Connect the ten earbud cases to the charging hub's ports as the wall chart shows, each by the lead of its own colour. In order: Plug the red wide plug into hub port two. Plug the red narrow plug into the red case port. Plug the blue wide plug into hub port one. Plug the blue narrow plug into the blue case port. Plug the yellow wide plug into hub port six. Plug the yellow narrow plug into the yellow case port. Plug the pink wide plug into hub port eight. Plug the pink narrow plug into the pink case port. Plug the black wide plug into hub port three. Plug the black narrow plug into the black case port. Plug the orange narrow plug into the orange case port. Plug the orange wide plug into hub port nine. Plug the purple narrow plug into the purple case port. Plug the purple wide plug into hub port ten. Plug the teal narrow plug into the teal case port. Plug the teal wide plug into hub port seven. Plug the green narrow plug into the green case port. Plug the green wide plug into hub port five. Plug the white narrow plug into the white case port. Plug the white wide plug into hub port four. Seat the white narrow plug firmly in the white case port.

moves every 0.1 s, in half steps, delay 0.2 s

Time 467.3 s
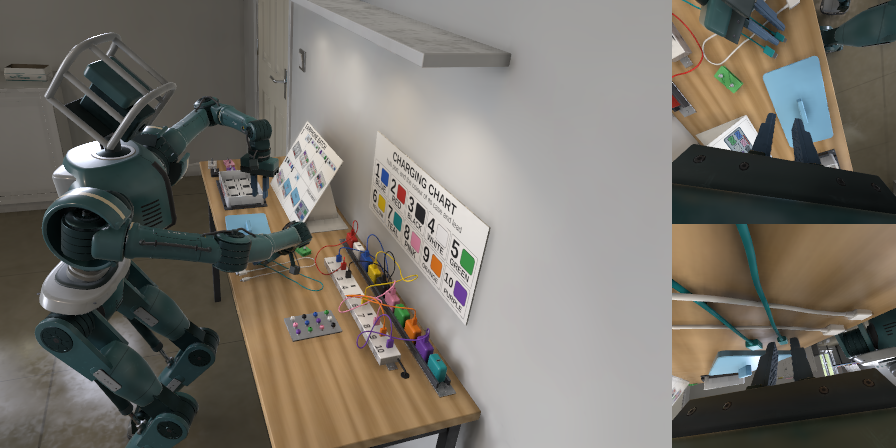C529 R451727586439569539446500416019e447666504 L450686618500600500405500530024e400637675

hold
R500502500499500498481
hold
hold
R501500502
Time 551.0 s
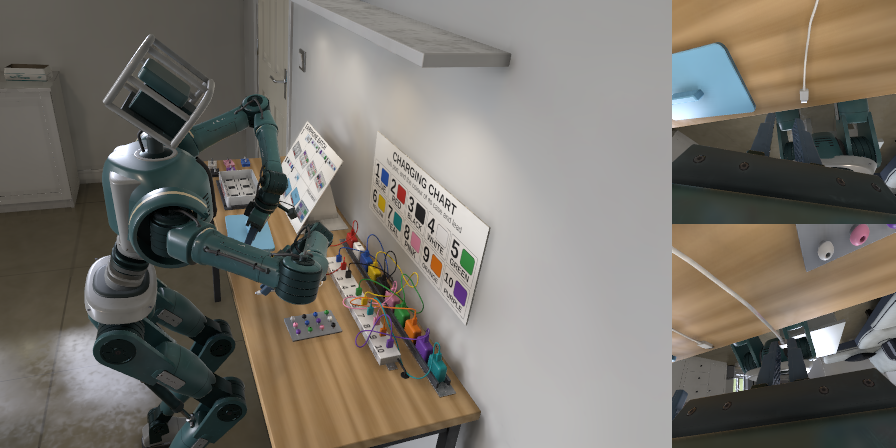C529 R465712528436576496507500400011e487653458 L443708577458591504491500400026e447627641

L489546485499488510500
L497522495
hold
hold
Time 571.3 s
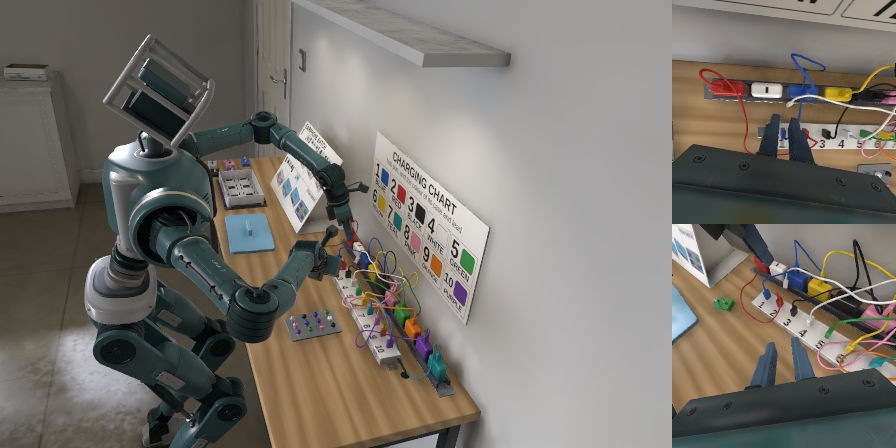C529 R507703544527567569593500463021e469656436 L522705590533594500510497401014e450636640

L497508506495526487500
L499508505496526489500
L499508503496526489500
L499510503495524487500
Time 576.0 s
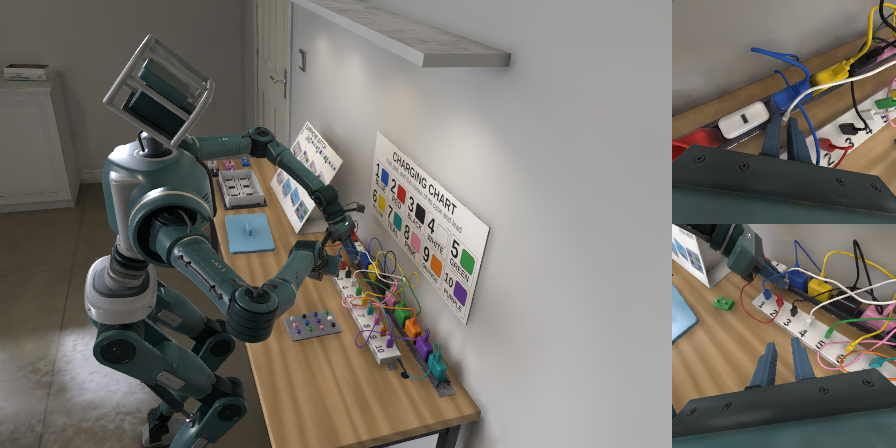C529 R507703544527567569593500463021e469656436 L528722587547583472462490408006e447651647

hold
hold
L497494502
L493486504
L492476507
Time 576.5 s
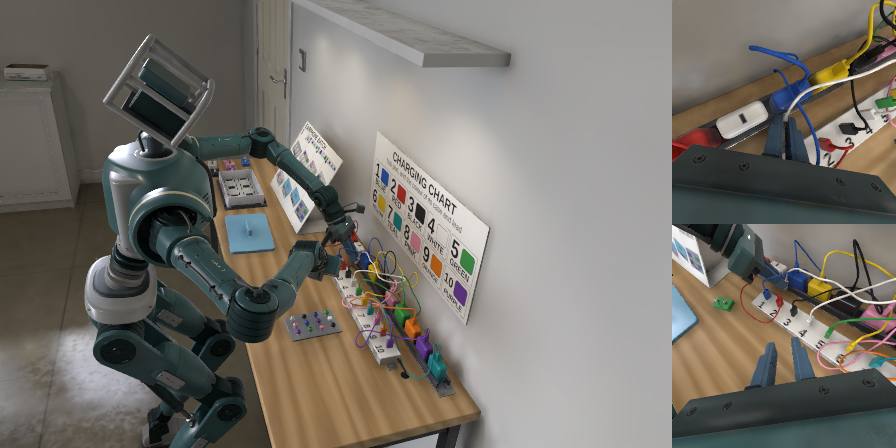C529 R507703544527567569593500463021e469656436 L528722588547583472462490408006e446651648

L491472508
L491472508499496498500
L491476508500492496500
L493482504499484491500
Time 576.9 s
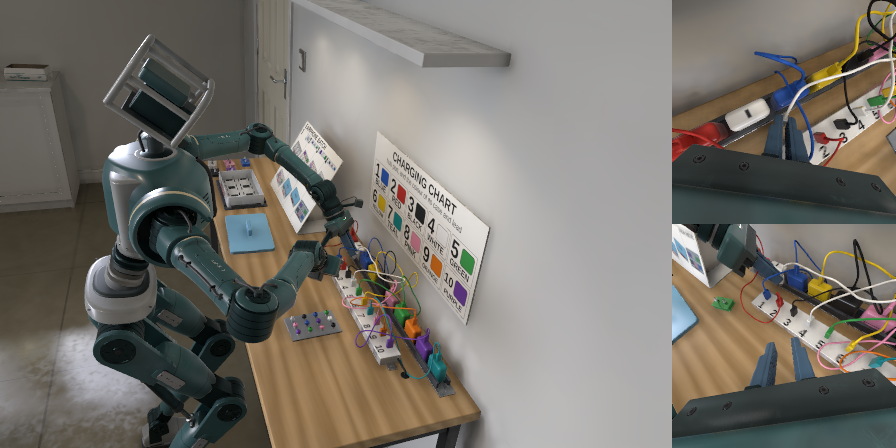C529 R507703544527567569593500463021e469656436 L526717589548583472463490407006e444648651

L495486503501478490500
L496490500501476490500
L497490502502476492500
L498492501502476492500
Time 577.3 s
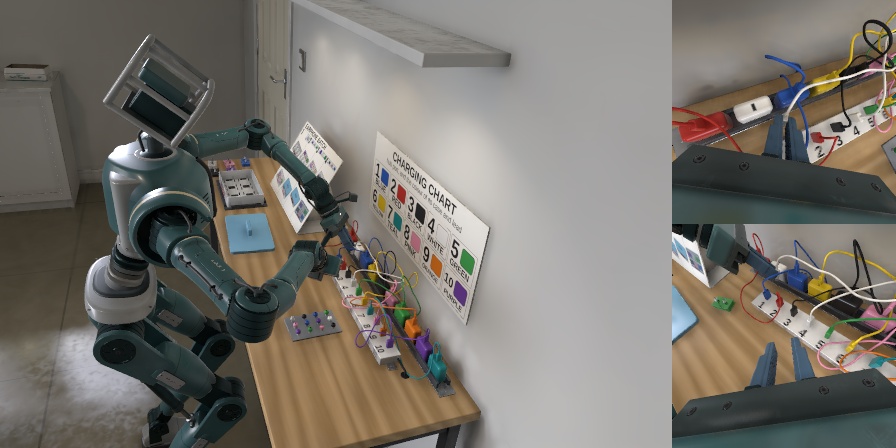C529 R507703544527567569593500463021e469656436 L525713590557580480476493403006e443646652

L498492501501476490500
L499494503501476490500e507500492
L499494503502474492500
L499494503504474491500
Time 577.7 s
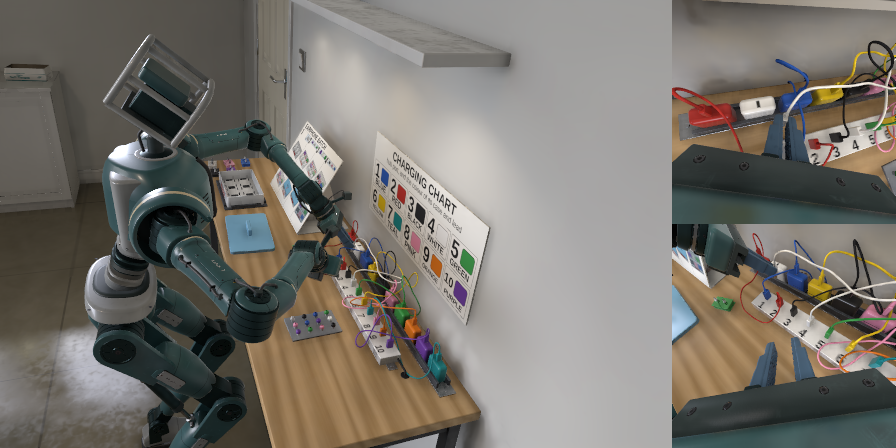C529 R507703544527567569593500463021e469656436 L524712590565576491493495400006e444647651

L499494503504476491500
L501494506505476493500
L501494506505474493500
L501494506505474493500
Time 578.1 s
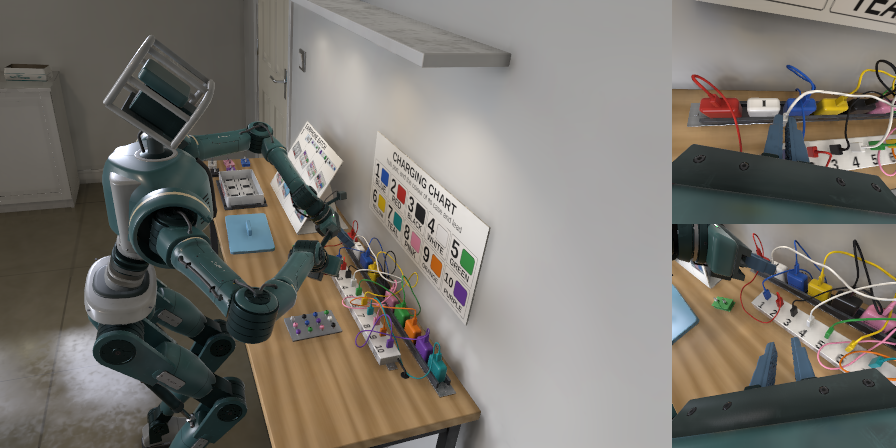C529 R507703545527567569593500463021e469656436 L524710591570571505511497401006e446648648

L501496506505476493500
L502496508504480495500
L502496508504486495500
hold
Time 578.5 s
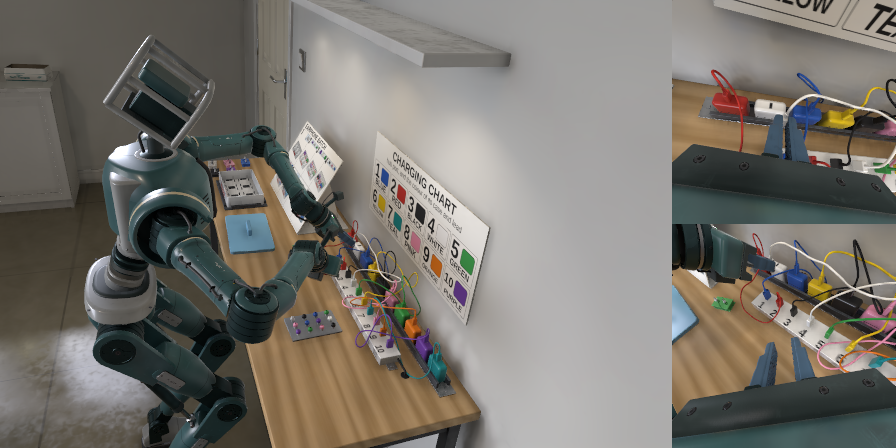C529 R507703544527567569593500463021e469656436 L525709593571567520527499404006e449649644

hold
L511502515501500495500
L523506528502500492500
L527510535502500492500
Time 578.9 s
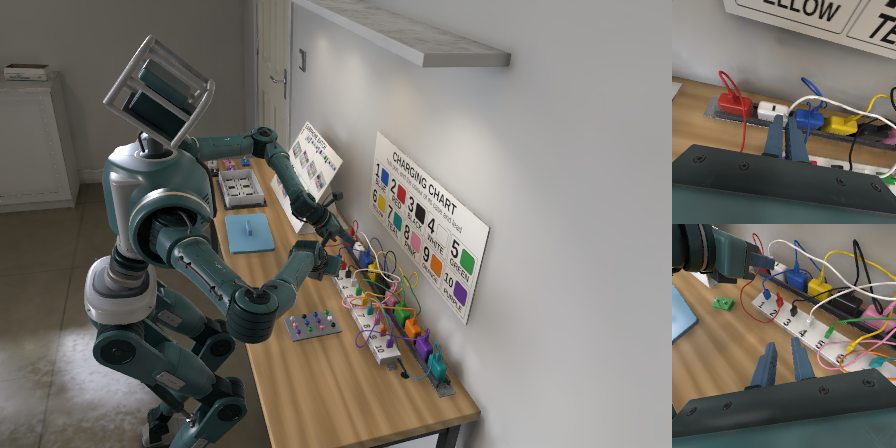C529 R507703544527567569593500463021e469656436 L526709594572565523530500405006e449650643

L523510531503500494500
L515508521
L509506511
hold
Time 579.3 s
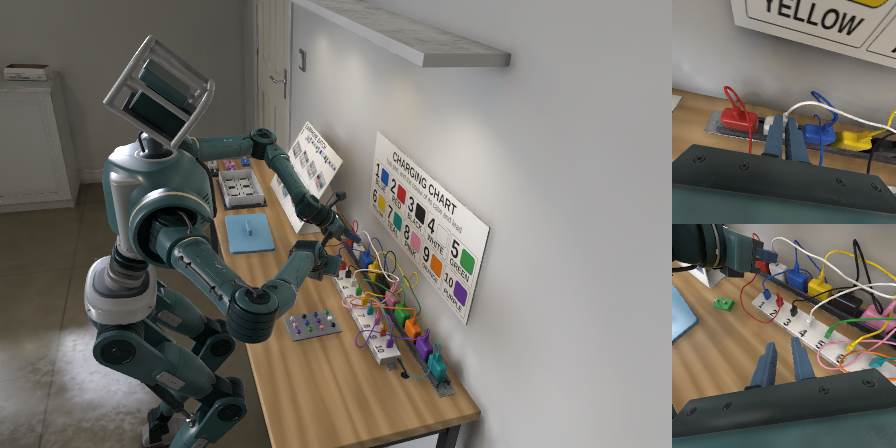C529 R507703544527567569593500463021e469656436 L530711600575562524530500405006e448652645

hold
L500500500
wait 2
L498500497
L498502492
hold
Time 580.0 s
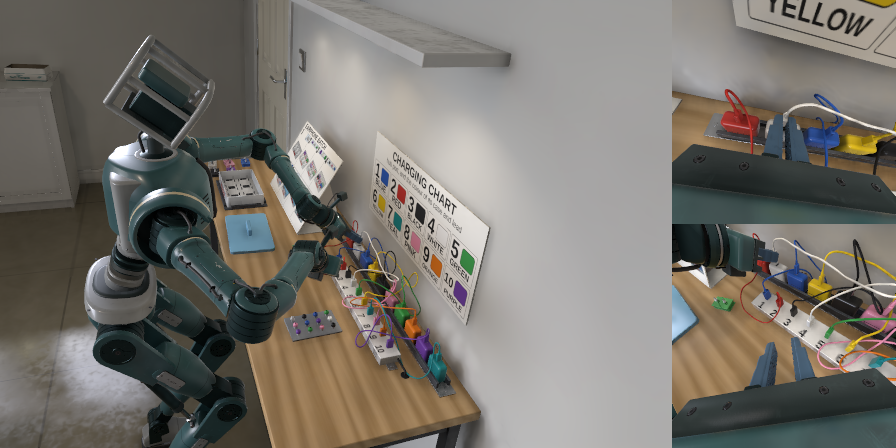C529 R507703544527567569593500463021e469656436 L531711601575561524530500405006e448652645

hold
L498502501
L500504500e502494496
L500506500
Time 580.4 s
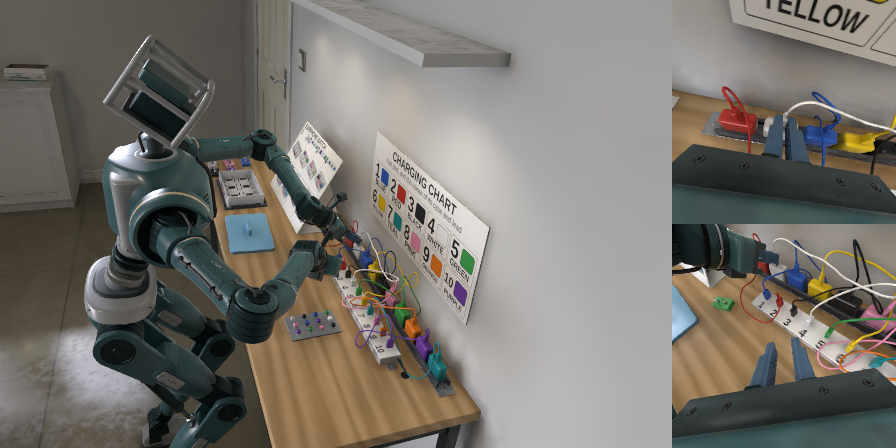C529 R507703544527567569593500463021e469656436 L531711600575561524530500405006e449652644

L500508500
L498510501
L498510501
hold
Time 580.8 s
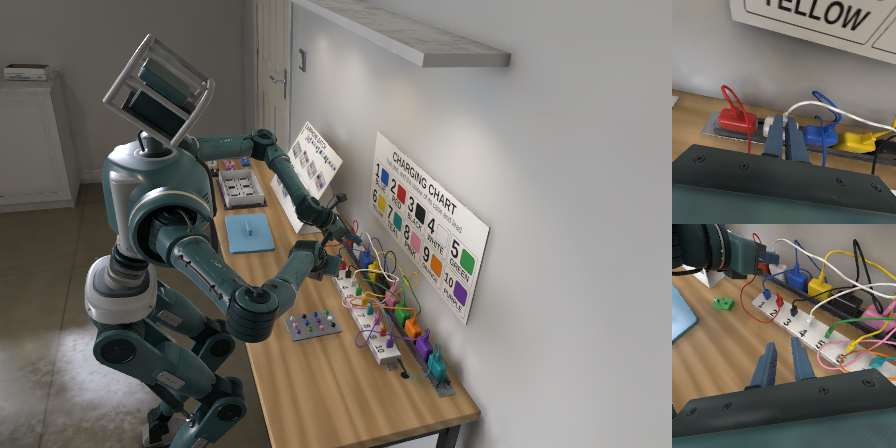C529 R507703544527567569593500463021e469655436 L531712600576561524530500405006e449652644

hold
hold
hold
L498508501
L497506499
hold
L496506500
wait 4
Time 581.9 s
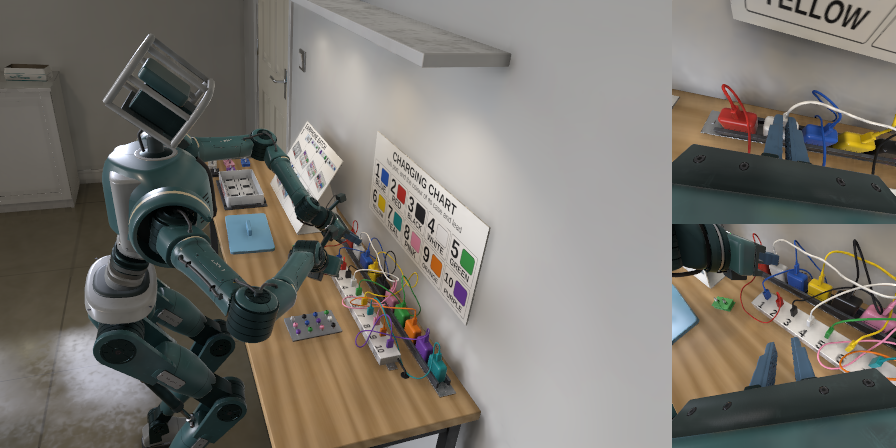C529 R507703544527567569593500463021e469655436 L530712599576561524530500405006e449652644

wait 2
L496510500
L496514500
L497518499
L497522499
hold
L497522499
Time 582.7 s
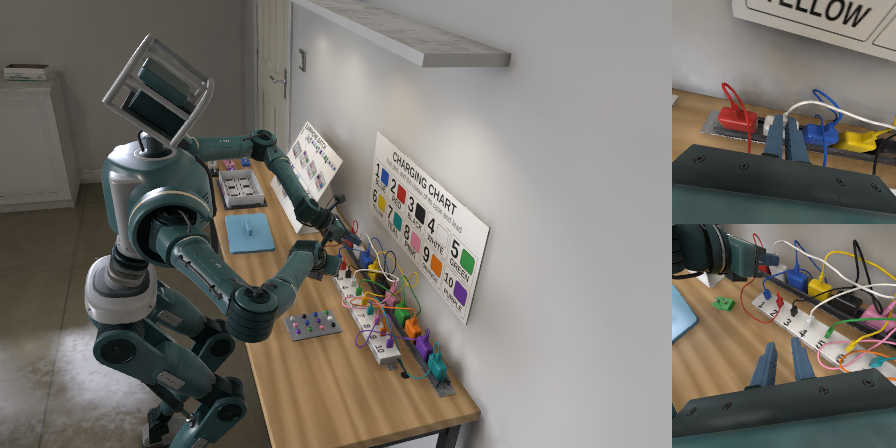C529 R507703544527567569593500463021e469655436 L530713599576560524530500405006e449653644

L497522499
L497520499
L497520499
L497522499
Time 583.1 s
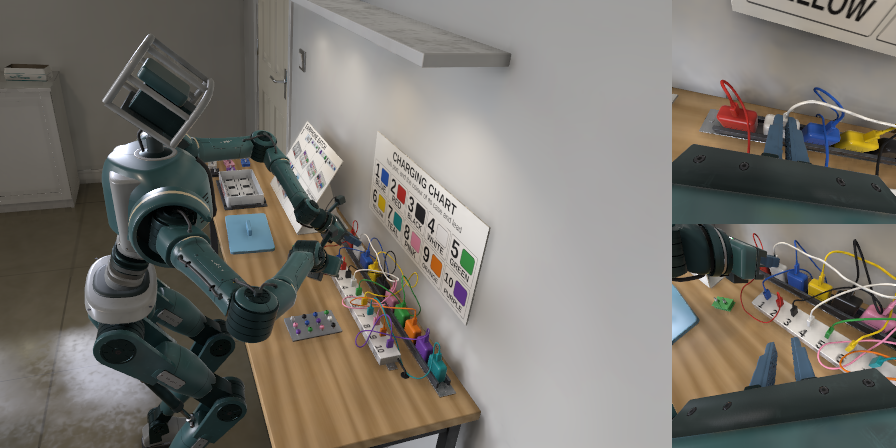C529 R507703544527567569593500463021e469655436 L530713599576560524530500405006e449653644

hold
hold
L497516499497500506510
L498510501
L501502502
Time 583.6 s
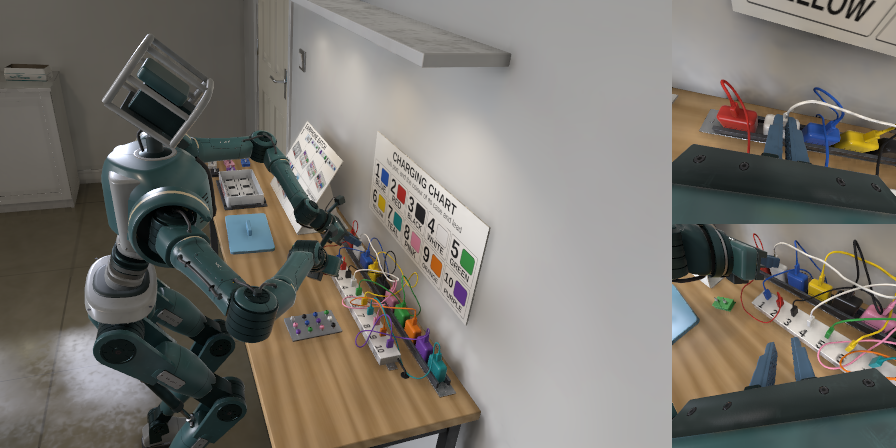C529 R507703544527567569593500463021e469655436 L530714599576560525530500405007e449654644

hold
hold
hold
hold
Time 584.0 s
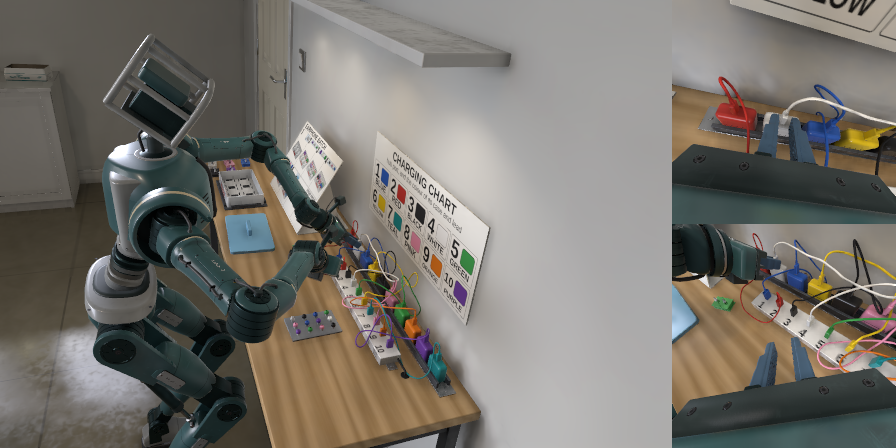C529 R507703544527567569593500463021e469655436 L530714599575562524530500405016e449654644

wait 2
L481478495
L459452489499500503500
L440422480496500514500
L427410478492500526500e485432518
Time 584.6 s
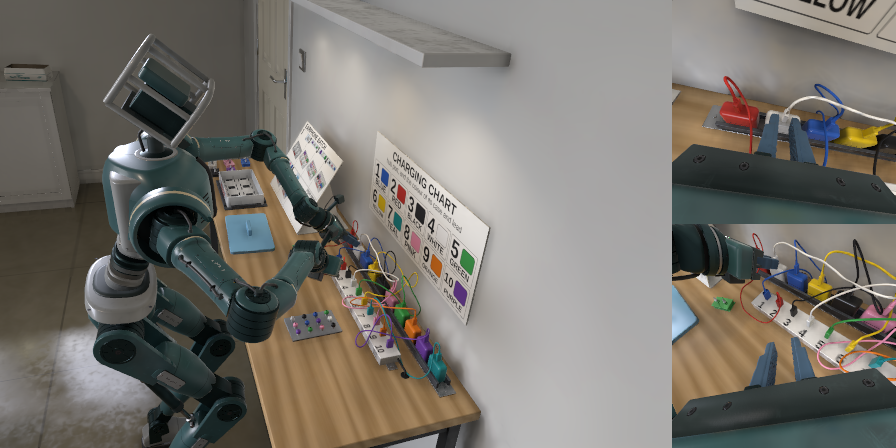C529 R507703545527567569593500463021e469655436 L526710598575562523530500405016e448651646

L410414476489500532500e478428522
L393426479490500534500
L380442484490500534500
L375454488490500531500
